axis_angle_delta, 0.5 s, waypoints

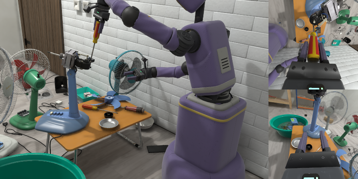R 494 111 521, 30 95 0, 91 -28 31, 36. L 506 310 807, 20 13 -97, 98 -3 19, 29. Camera -560 1121 1053, 65 -66 -39, -70 -71 3

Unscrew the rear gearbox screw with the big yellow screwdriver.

right position: 0.0 0.1 0.0; rotation: 0.69 0.72 -0.08 0.2
left position: 0.0 0.3 -0.4; rotation: -0.17 -0.13 0.98 57.0; gripper: 0.0
